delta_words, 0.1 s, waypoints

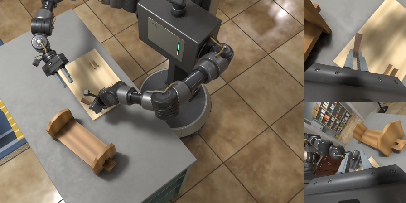R -367 1310 739, 56 37 -74, -76 58 -28, 30. L -280 1502 726, -49 84 23, 43 1 90, 13. Base. Camera 1544, 1 90 44, 100 -1 0

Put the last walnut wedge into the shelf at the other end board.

R right 1 tipleft 1 L left 7 up 63 near 12 tipnear 3 ccw 7 tipleft 18 close 13 B500500499
